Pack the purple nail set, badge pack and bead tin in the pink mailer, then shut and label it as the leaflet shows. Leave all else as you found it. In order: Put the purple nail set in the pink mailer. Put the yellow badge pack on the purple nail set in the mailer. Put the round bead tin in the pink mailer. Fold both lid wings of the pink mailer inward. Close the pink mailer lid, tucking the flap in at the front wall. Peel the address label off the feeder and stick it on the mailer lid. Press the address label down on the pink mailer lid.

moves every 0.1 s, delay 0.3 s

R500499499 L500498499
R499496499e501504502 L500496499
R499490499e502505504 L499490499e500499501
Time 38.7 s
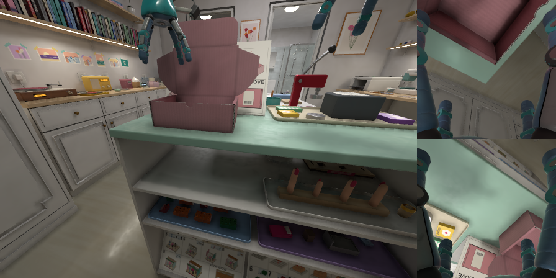C524 R560480311500600500410500543126t500427623i572500623m500572623r428500623e601438251 L472488357500600499590500457126t500573623i573500623m500427623r427500623e410447323 E525524

R499483499e501502505 L499483499e500496502
R499477499501500499500e500496504 L499477499e501490502
R500472499e498492504 L500472499e502485501
R500470499e497489504 L500471498e502483500
R499473499e497488503 L500474499e502483500
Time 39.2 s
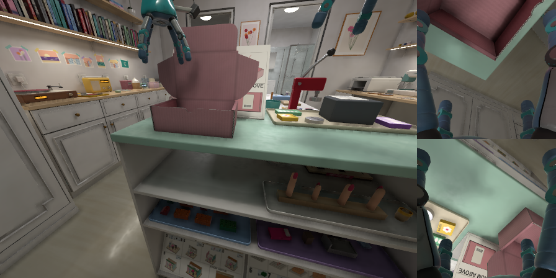C524 R560480310500600501410500543126t500427623i572500623m500572623r428500623e601444253 L472487357500600499590499457126t500573623i573500623m500427623r427500623e410450323 E525524

R499476499e497486502 L500476499e501483500
R500477500e497486502 L500477499e501483500
R500476500e497487502 L499476499e501482500
R500477499e498487502 L499477499e501483500
R499478499e498488502 L500478499e501483500
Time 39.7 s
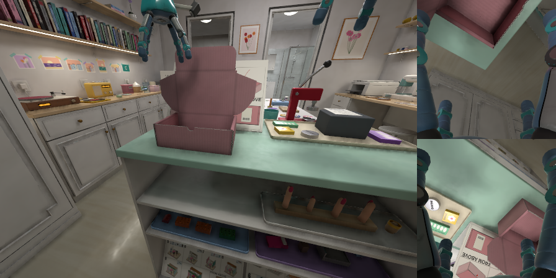C524 R560479311500600501410500543126t500427623i572500623m500572623r428500623e600450255 L472486357500600499590499457126t500573623i573500623m500427623r427500623e411454324 E525524

R499482499e498490502 L500482500e501485500
R500488500e499495503 L500488500e500490501
Re499502503 Le501498501
hold
hold
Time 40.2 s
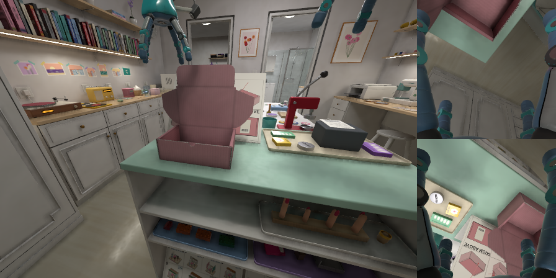C524 R560480311500600500410500544126t500427623i572500623m500572623r428500623e599455256 L472488357500600500590500457126t500573623i573500623m500427623r427500623e412457324 E525524

R499496499
hold
E497500
E479498
E450496
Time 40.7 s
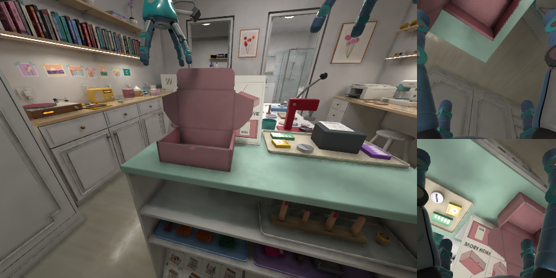C524 R560481311500600500410500544126t500427623i572500623m500572623r428500623e598457257 L472489357500600499590500457126t500573623i573500623m500427623r427500623e412458324 E525524

E422494
E411493
E421494
E450496
hold
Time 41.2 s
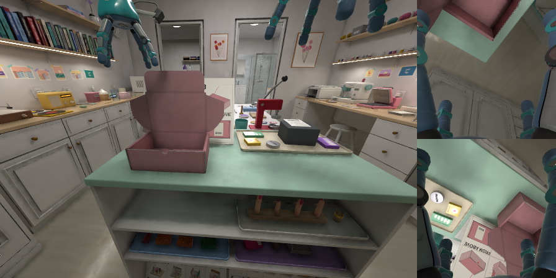C522 R535481324500600500402500518126t500427623i572500623m500572623r428500623e587457282 L438489345500600500598500482126t500573623i573500623m500427623r427500623e390458297 E510523

hold
hold
hold
hold
hold
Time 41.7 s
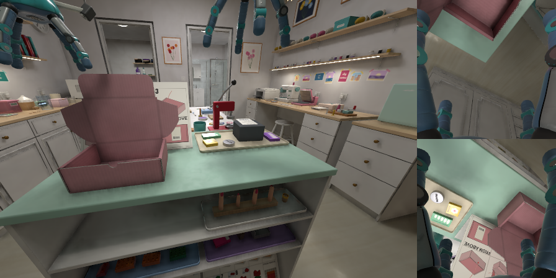C522 R518482328500600500400500501126t500427623i572500623m500572623r428500623e576457296 L419490333500600500600500500126t500573623i573500623m500427623r427500623e379458277 E500522

Rt500503499i499500499m500499499
Rt500502499i489500503
Rt500502500i482500505m500498500
Rt500505500i482500504m500495500
Rt500506501i482500503m500494501
Ri482500502
Rt500506500i482500500m500494500
Rt500506500i482500499m500495500
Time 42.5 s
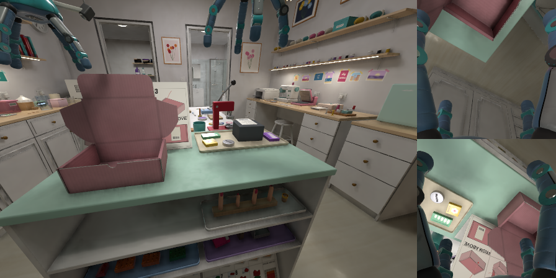C522 R518482329500600500400500501123t500432623i556500627m500569623r428500623e576457296 L419490332500600500600500500126t500573623i573500623m500427623r427500623e379458277 E500522

Rt500506500i482500498m500495500
Ri482500497m500496500
Ri483500496
Ri483500495
Ri484500494
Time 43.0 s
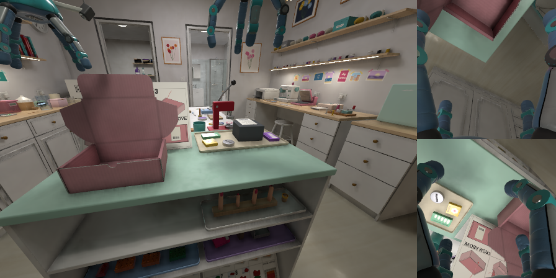C522 R518482329500600500400500501106t500441623i531500627m500561623r428500623e576457296 L419490332500600500600500500126t500573623i573500623m500427623r427500623e379458277 E500522

Ri484500493
R500498498i485500492
R500497498i486500491
Ri486500490
Ri487500489
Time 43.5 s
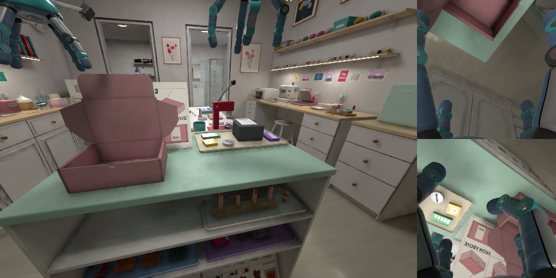C522 R518482328500600500400500501103t500442623i505500618m500559623r428500623e576457296 L419490332500600500600500500126t500573623i573500623m500427623r427500623e379458277 E500522

Ri488500489
Ri489500488
Ri492500489r503500500
Ri495500491r518500505
Ri497500493r518500505
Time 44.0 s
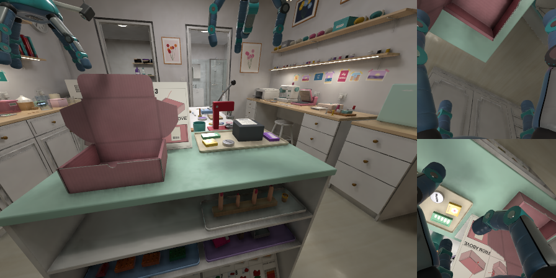C522 R518481328500600500400500501103t500442623i489500605m500559623r428500623e576457296 L419490332500600500600500500126t500573623i573500623m500427623r427500623e379458277 E500522

Ri498500494r518500504
Ri499500494r518500502
Ri500500495r518500501
Ri500500495r518500500
Ri500500495r518500499
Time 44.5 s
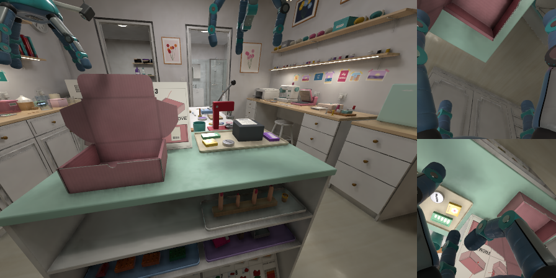C522 R518481328500600500400500501103t500442623i482500593m500559623r446500628e576457296 L419490332500600500600500500126t500573623i573500623m500427623r427500623e379458277 E500522

Ri500500495r518500498
Ri500500495r518500497
Ri501500495r517500496
Ri501500495r517500494
Ri501500496r516500493
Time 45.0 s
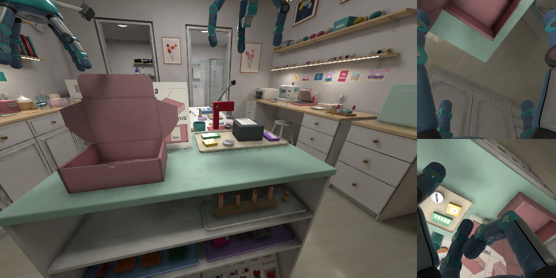C522 R518481328500600500400500501103t500442623i482500585m500559623r471500628e576457296 L419490332500600500600500500126t500573623i573500623m500427623r427500623e379458277 E500522

Rr516500492 B502500504
Rr515500491 B506500514
R500499499r514500491 B513500531
R499499499500499500500r513500490 L498499499 B519502546
R498499501r510500491 B524503557
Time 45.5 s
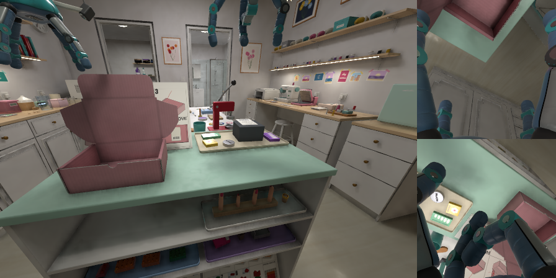C521 R518481328500600500400500501103t500442623i483500579m500559623r495500619e576457295 L419489332500600500600500500126t500573623i573500623m500427623r427500623e379458277 E500522

Rr506500493 L498500500 B528505561
Rr504500494 B531507558
Rr503500495 B530510550
B528511541
L501498499 B524513532
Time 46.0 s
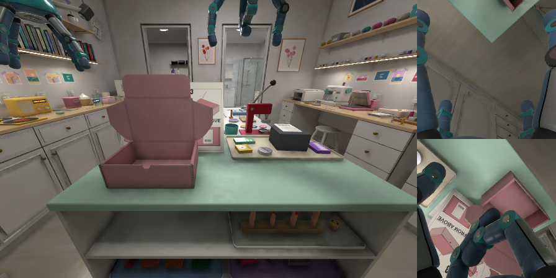C521 R518481328500600500400500500103t500442623i483500579m500559623r509500607e578457292 L418489332500600500600500500126t500573623i573500623m500427623r427500623e381459279 E500522

B519515520
B513517506
R502498497 L502498498 B507519490
R502498496
hold
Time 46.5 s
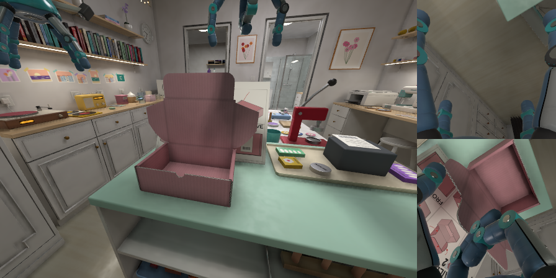C522 R518481328500600500400500500103t500442623i483500579m500559623r510500604e576457294 L418490332500600500600500500126t500573623i573500623m500427623r427500623e379458276 E500522

L498498499
hold
hold
hold
hold
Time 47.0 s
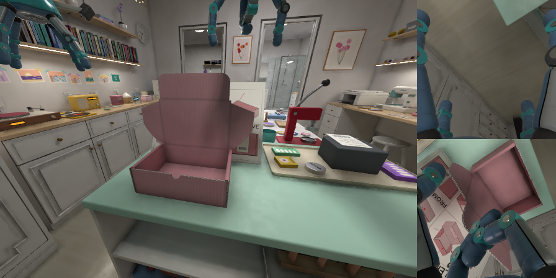C522 R518481328500600500400500500103t500442623i483500579m500559623r510500604e576457296 L419490332500600500600500500126t500573623i573500623m500427623r427500623e379458277 E500522

hold
hold
B500500500 E498500
E485502
E464506
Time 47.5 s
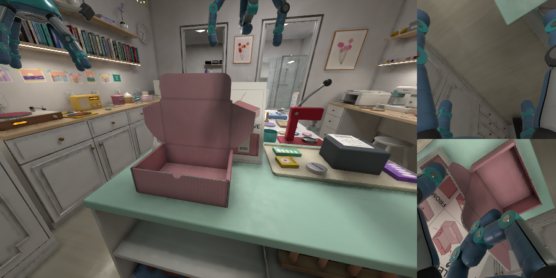C522 R518481328500600500400500500103t500442623i483500579m500559623r510500604e576457296 L419489332500600500600500500126t500573623i573500623m500427623r427500623e379458277 E500522

R501499499 L501499500 E447508
R502500501 L502500502 E448508
hold
L501497498
hold
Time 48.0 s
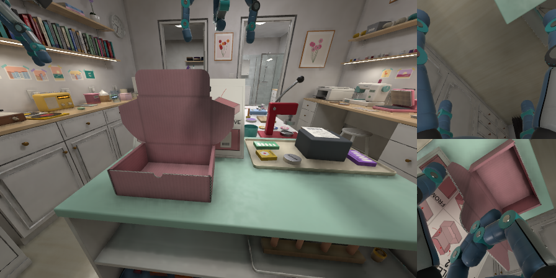C523 R503481330500600500401500485103t500442623i483500579m500559623r510500604e565457306 L404489319500600500599500515126t500573623i573500623m500427623r427500623e373458258 E491523

hold
L500499499
L499499498
R499498499
R506500501500503500500e509498500 L500501501500498499500t500493500i493500500m500507500r507500500
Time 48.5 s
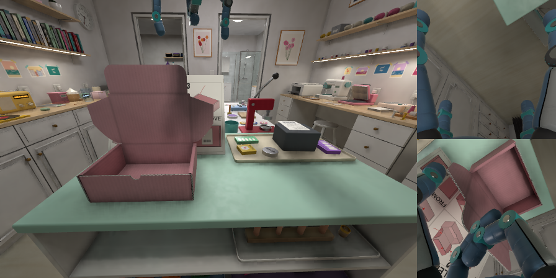C524 R494481329500600500403500476103t500442623i483500579m500559623r510500604e558457312 L397489311500600500597500523126t500573623i573500623m500427623r427500623e371458247 E486524

R526505505500510500500e531494502 L501507508500492497500t500488500i488500500m500512500r512500500e503499504
R544509509500516500500e550490501 L502511515500487496500t500488500i488500500m500512500r512500500e505498506
R551511510499519500500e555486496 L503511517500485495500t500491500i489500500m500511500r511500500e505502508
R550511510499520500500e553484491 L503513516499485495500t500494500i489500500m500511500r511500500
R549511510500519500500e548487489 L501514516499485495500t500495500i489500500m500511500r511500500
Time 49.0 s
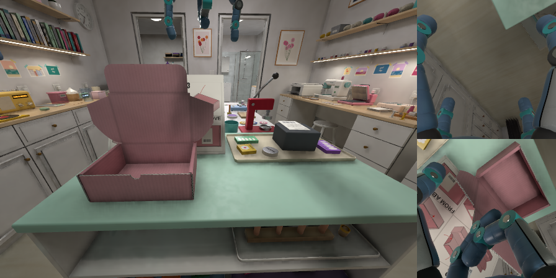C524 R502482331500600501401500486103t500442623i483500579m500559623r510500604e564455312 L397491313503600500595497531115t500564624i564500624m500436624r436500624e372458248 E486524

R549511510500519500500e545495488 L502513517499485494500t500495500i489500500m500511500r511500500
R550511511499519500500 L503513516499485494500t500494500i489500500m500511500r511500500
R549512511499519500500 L502513516498485495500t500493500i489500500m500511500r511500500
R548512512500519500500 L501513516498486495500t500492500i488500500m500512500r512500500
R548513512500519500500 L502511514499488496500t500491500i488500500m500512500r512500500
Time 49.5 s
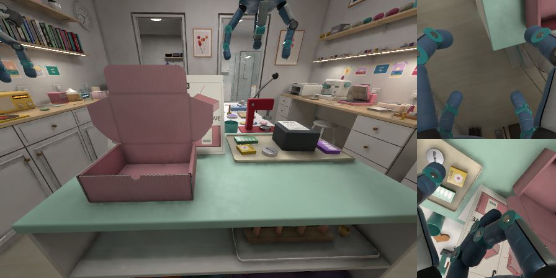C524 R529489337500600501403500522103t500442623i483500579m500559623r510500604e591449307 L398499323514599500582489557090t500554624i549500623m500451623r451500623e375461254 E486524

R548514512500519500500 L501505507500493498500t500491500i488500500m500512500r512500500
R548514513500518500500 Lt500490500i487500500m500513500r513500500
R548514513500518500500 L500498498500500500500t500488500i489500500m500511500r511500500
R547516513500519500500e521502485 Lt500487500i494500500m500506500r506500500
R545518513500519500500 Lt500487499i496500499m500504499r504500499
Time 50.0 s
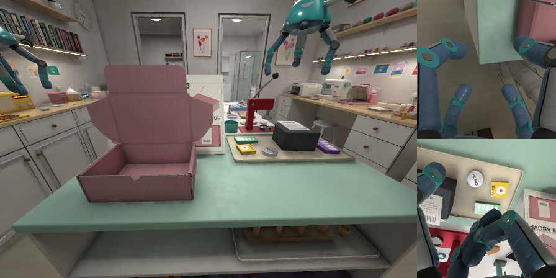C524 R555497344500600500417500555103t500442623i483500579m500559623r510500604e610453300 L399504330521598500568485572061t500542624i533500624m500467624r467500624e380464259 E486524

R542520514500519500500 Lt500494498i490500497m500510497r510500497
R540524514500519500500 Lt500498500i498500500m500502500r502500500
R537528515501519500500 Lt500496499i494500498m500506498r506500498
R534532515501519500500 Lt500488496i487500494m500513494r513500494
R532534514500519500500 Lt500497501i503500501m500497501r497500501
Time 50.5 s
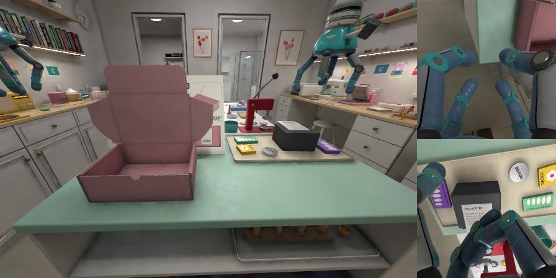C524 R580508352499600500441500581103t500442623i483500579m500559623r510500604e621456293 L399504330521598500568485572034t500526622i521500622m500479622r479500622e380464259 E486524

R531536515500519500500 Lt500500501
R530537515500519499500
R529537515500519500500
R529537515501519500500
R529537516501519500500 Lt500501500
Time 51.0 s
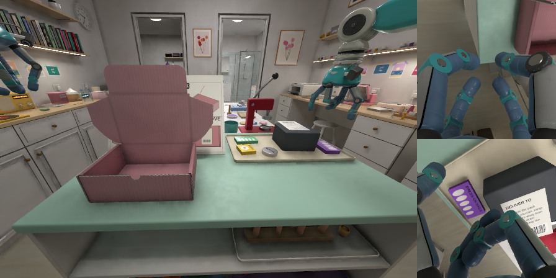C524 R599527360499600500474500597103t500442623i483500579m500559623r510500604e624464292 L399504330521598500568485572029t500522623i520500623m500480623r480500623e380464259 E486524

R524531513501515500500
R513516506501508500500
hold
R500497499
hold
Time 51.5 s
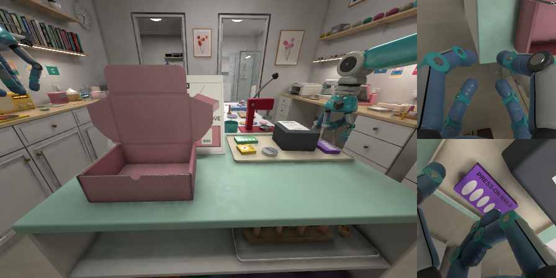C524 R613547367499600500506500600103t500442623i483500579m500559623r510500604e619476296 L399504330521598500568485572033t500523623i523500623m500477623r477500623e380464259 E486524

hold
hold
R500498500 L501497499
hold
R499498500
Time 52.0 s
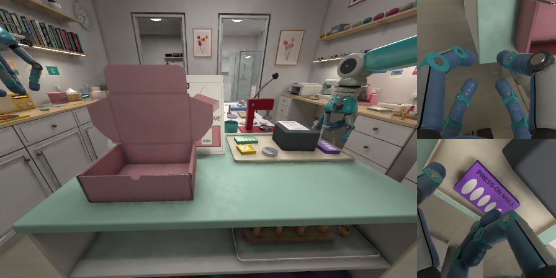C524 R613547368500600500506500600103t500442623i483500579m500559623r510500604e619476296 L399504330521598500568485572033t500523623i523500623m500477623r477500623e380464259 E486524

hold
hold
R503512502
R506525505
R505527505500501500500
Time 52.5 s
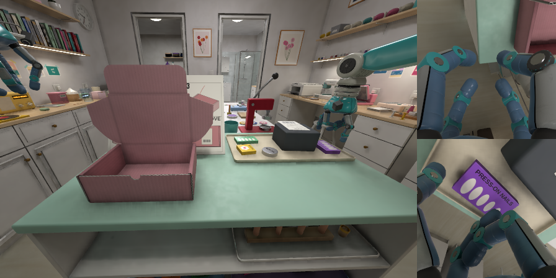C524 R613546368500600500506500600103t500442623i483500579m500559623r510500604e619476297 L399504330521598500568485572033t500523623i523500623m500477623r477500623e380464259 E486524

R503521503
R502516501
R501512499
R500507499
hold
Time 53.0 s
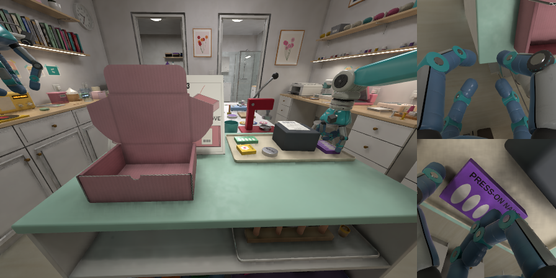C524 R615558370499600500507500600103t500442623i483500579m500559623r510500604e614483299 L399504330521598500568485572033t500523623i523500623m500477623r477500623e380464259 E486524

hold
hold
hold
Rt500507500m500491500
Rm500485501
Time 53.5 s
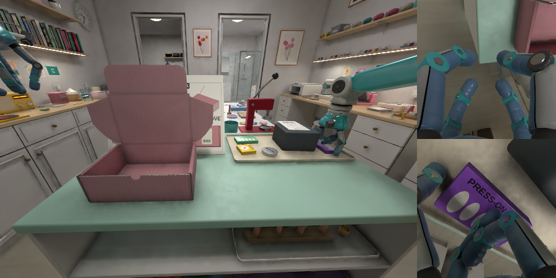C524 R615561370500600500507500600103t500442623i483500579m500559623r510500604e612486300 L399504330521598500568485572033t500523623i523500623m500477623r477500623e380464259 E486524

Rm500486500
Rm500489499
Rm500489499
Rt500503499m500486498
Rt500506499m500483498
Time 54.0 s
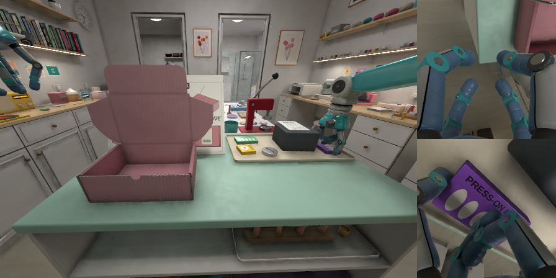C524 R615561370500600500507500600087t500447623i483500579m500548624r510500604e612486300 L399504330521598500568485572033t500523623i523500623m500477623r477500623e380464259 E486524

Rt500509499m500483498
Rt500513499m500483497
Rt500516500
hold
hold
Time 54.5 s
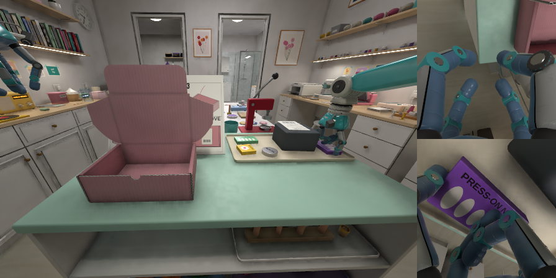C524 R615561370500600500507500600085t500445622i483500579m500543623r510500604e612486300 L399504330521598500568485572033t500523623i523500623m500477623r477500623e380464259 E486524

R500495499
R500490499
R500479497
R499469494
R497461487e521473488
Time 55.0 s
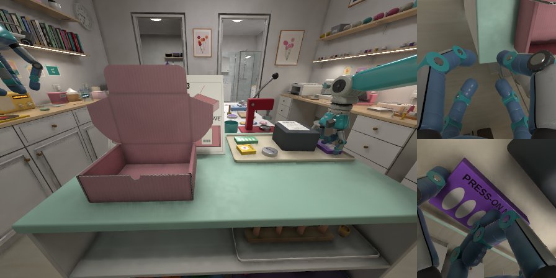C524 R615560370500600500507500600085t500446622i483500579m500544623r510500604e613486300 L399504330521598500568485572033t500523623i523500623m500477623r477500623e380464259 E486524

R494460481499499500500e522470484
R487465477499497500500
R479471477500494500500
R467477476500490500500
R458482475499487500500
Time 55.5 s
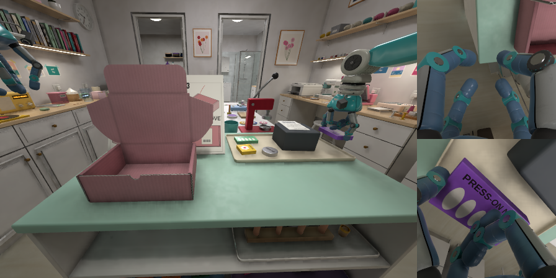C524 R613543364500600500506500600085t500446622i483500579m500545623r510500604e621474295 L399504330521598500568485572033t500523623i523500623m500477623r477500623e380464259 E486524

R453487475499486500500
R453490475499486500500
R453491476500485501500
R454491477500485501500
R454491477500486500500e489495510
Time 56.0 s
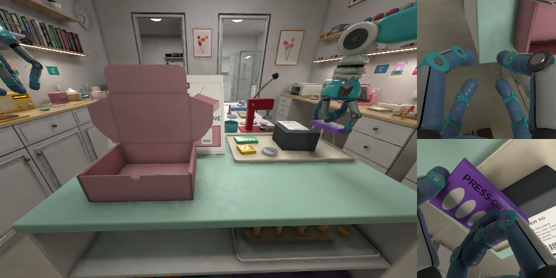C524 R592533352500600500485500599085t500446622i483500579m500545623r510500604e627466289 L399504330521598500568485572033t500523623i523500623m500477623r477500623e380464259 E486524

R454492477499486500500
R453491477499485500500
R454491477500485500500 L500498499
R454492478500485500500
R454495480500485500500
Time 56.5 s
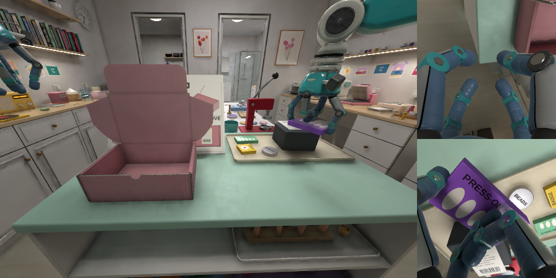C524 R566529340500600500458500591085t500446622i483500579m500545623r510500604e623464293 L399504330521598500568485572033t500523623i523500623m500477623r477500623e380464259 E486524

R453497484500485500500
R452500487500484501500
R451502491500483501500e460505520
R451505494500483500500e458505518
R450507496500483500500e455508516
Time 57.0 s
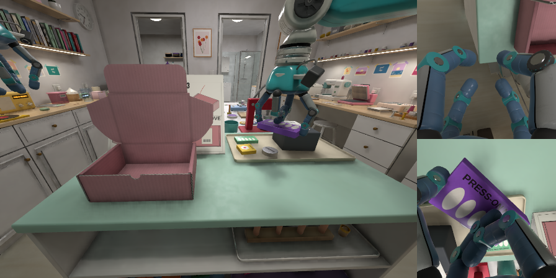C524 R540526330500600500434500575085t500446622i483500579m500545623r510500604e610466303 L399504330521598500568485572033t500523623i523500623m500477623r477500623e380464259 E486524

R450510497500483500500e453510513
R449509499500482501500e450509510
R449509499501482501500
R449509498501482500500
R449509498500482500500
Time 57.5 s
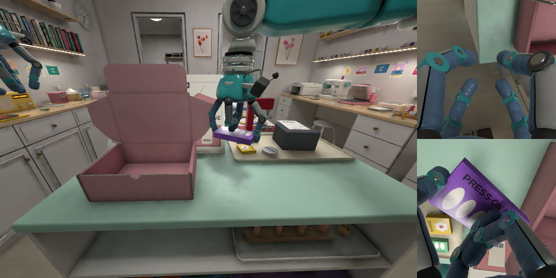C524 R512531328500600499414500550085t500446622i483500579m500545623r510500604e586470312 L399504330521598500568485572033t500523623i523500623m500477623r477500623e380464259 E486524

R449509498500482501500
R449509498501482501500
R449509499501482501500
R452509499501484501500
R471504498501490501500
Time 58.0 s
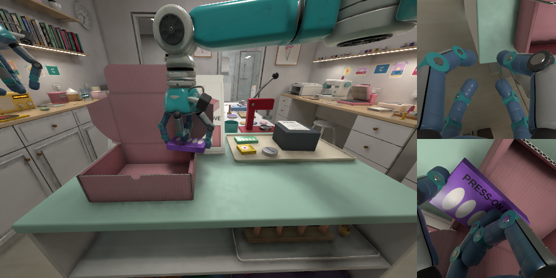C524 R484537328500600499402500518085t500446622i483500579m500545623r510500604e558475313 L399504330521598500568485572033t500523623i523500623m500477623r477500623e380464259 E486524

R491500498e490497496
hold
hold
R500499500
R500498500
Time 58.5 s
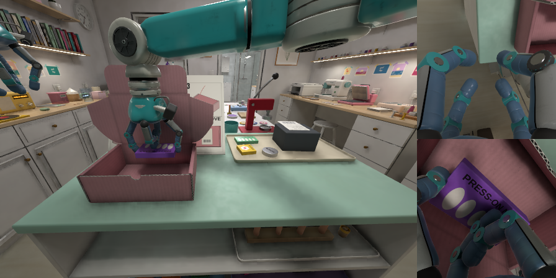C524 R468541327500600500400500499085t500446622i483500579m500545623r510500604e538478307 L399504330521598500568485572033t500523623i523500623m500477623r477500623e380465259 E486524

R501508499
R501525499
R501537499
R501536500
R501529500
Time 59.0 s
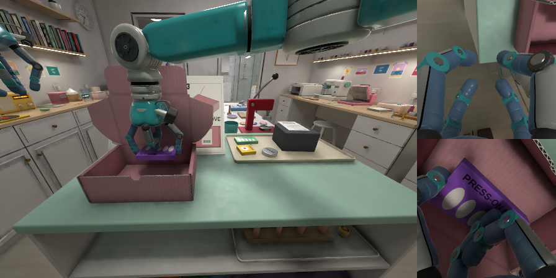C524 R468544327499600500400499499085t500446622i483500579m500545623r510500604e538479307 L399504330521598500568485572033t500523623i523500623m500477623r477500623e380465259 E486524

R500520499
R500512499
R500504499
hold
hold
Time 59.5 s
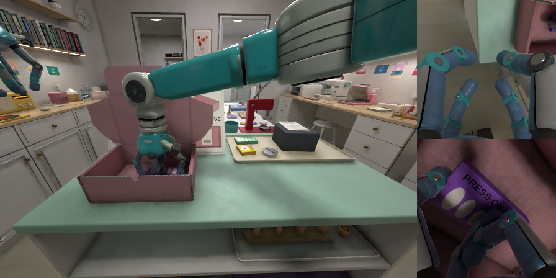C524 R469560327500600500400500499085t500446622i483500579m500545623r510500604e536489304 L399504330521598500568485572033t500523623i523500623m500477623r477500623e380464259 E486524

hold
hold
hold
hold
R501499499
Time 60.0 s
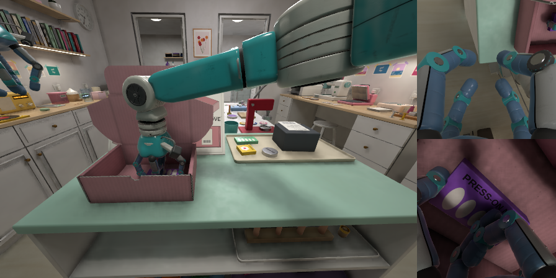C524 R469561327499600500400499499085t500446622i483500579m500545623r510500604e536490304 L399504330521598500568485572033t500523623i523500623m500477623r477500623e380464259 E486524

hold
hold
R500498499
Rt500487499m500515499
Rt500484497m500517498
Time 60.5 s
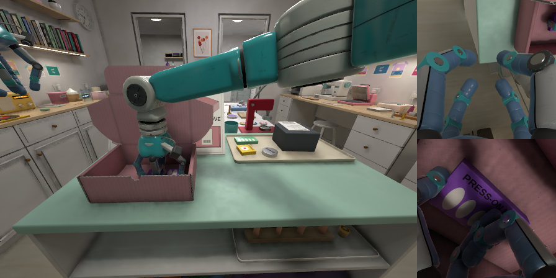C524 R469561327499600500400499499085t500446622i483500579m500545623r510500604e536490304 L399504330521598500568485572033t500523623i523500623m500477623r477500623e380464259 E486524

Rt500481496m500517498
Rt500494499m500512499
Rt500506502m500503501
Rt500511503m500498501
Rt500509502m500496501
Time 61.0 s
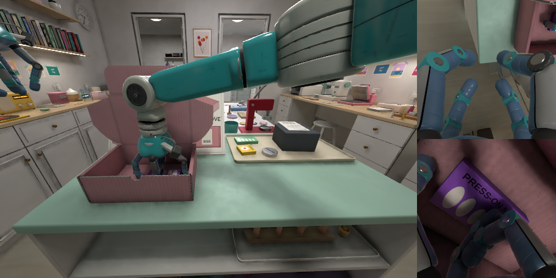C524 R469561327499600500400499499115t500430620i483500579m500559622r510500604e536490304 L399504330521598500568485572033t500523623i523500623m500477623r477500623e380464259 E486524

Rt500505501
Rt500503501
Rm500499500
hold
hold
R501479499
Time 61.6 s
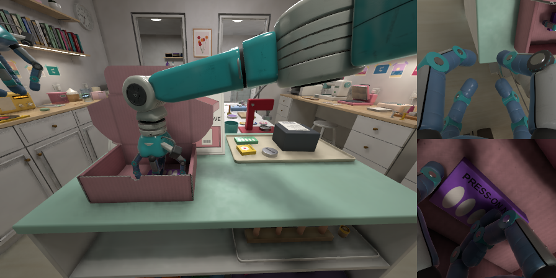C524 R469561327499600500400499499104t500442623i483500579m500559623r510500604e536490304 L399504330521598500568485572033t500523623i523500623m500477623r477500623e380464259 E486524

R502459499
R505453498e509472511
R510459495500499499500
R521467492500497499500
R531475491499495500500
R536483493499495500500
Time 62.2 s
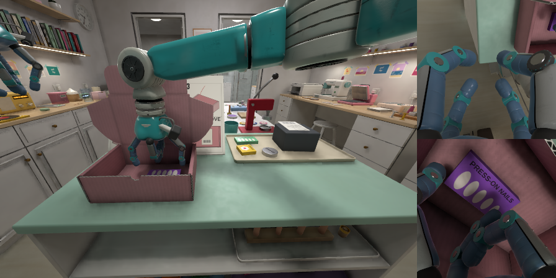C524 R470548327499600500400499499103t500442623i483500579m500558623r510500604e539482307 L399504330521598500568485572033t500523623i523500623m500477623r477500623e380464259 E486524

R538490498500496500500
R541496504
R545500509499499500500e544497504
R547503513499499499500
R547506515
